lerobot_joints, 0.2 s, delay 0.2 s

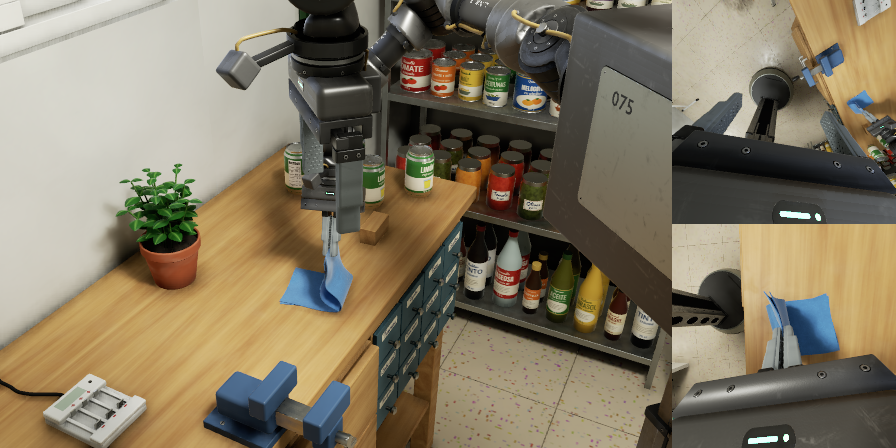R joints 42 92 -84 99 -35 16 40, 312 -555 981, 18 37 -91, 85 -53 -5, 3. L joints 151 -13 -131 90 -26 58 -154, 453 -56 1392, 0 0 -100, 0 -100 0, 110. Torso joints 932. Camera 619 530 1723, -24 -82 -52, -96 29 -1
{"right_j1.pos": 41.6, "right_j2.pos": 91.6, "right_j3.pos": -84.3, "right_j4.pos": 99.1, "right_j5.pos": -34.7, "right_j6.pos": 15.8, "right_j7.pos": 39.6, "right_grip.pos": 2, "left_j1.pos": 150.7, "left_j2.pos": -13.4, "left_j3.pos": -131.3, "left_j4.pos": 89.8, "left_j5.pos": -26.5, "left_j6.pos": 58.3, "left_j7.pos": -154.2, "left_grip.pos": 100, "t1.pos": 932.3}

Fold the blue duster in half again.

{"right_j1.pos": 55.9, "right_j2.pos": 70.1, "right_j3.pos": -91.8, "right_j4.pos": 58.7, "right_j5.pos": -64.2, "right_j6.pos": 36.9, "right_j7.pos": 22.9, "right_grip.pos": 0, "left_j1.pos": 150.9, "left_j2.pos": -13.2, "left_j3.pos": -131.3, "left_j4.pos": 89.8, "left_j5.pos": -26.5, "left_j6.pos": 58.5, "left_j7.pos": -154.3, "left_grip.pos": 100, "t1.pos": 930.8}
